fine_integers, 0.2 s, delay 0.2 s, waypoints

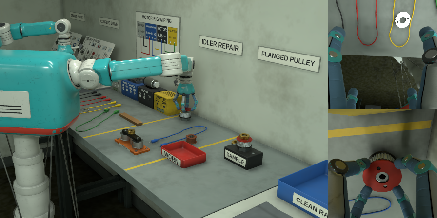R 358 -635 58, -1 -1 -100, -14 -99 1, 51, tips 0 -32 122, 32 0 123, 0 32 122, -32 0 122. L 418 -29 211, 0 0 -100, 0 -100 0, 126, tips 0 73 123, 73 0 123, 0 -73 123, -73 0 123. Base. Camera -1425 -765 649, 94 12 -32, 13 -99 1
35780,-63465,5842,31251,-2140,-83,5107,0,-3231,12234,3212,0,12258,0,3216,12245,-3240,0,12235,41812,-2939,21150,-31416,-5,27,12610,0,7273,12312,7281,0,12308,0,-7280,12308,-7281,0,12308,0,0,0

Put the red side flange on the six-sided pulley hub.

35766,-63548,5485,31251,-2337,-195,3645,0,-1334,11498,374,-100,11089,0,468,11087,-495,-100,11077,41824,-2941,21142,-31416,-4,15,12610,0,7274,12311,7282,0,12307,0,-7281,12307,-7281,0,12307,18,0,0
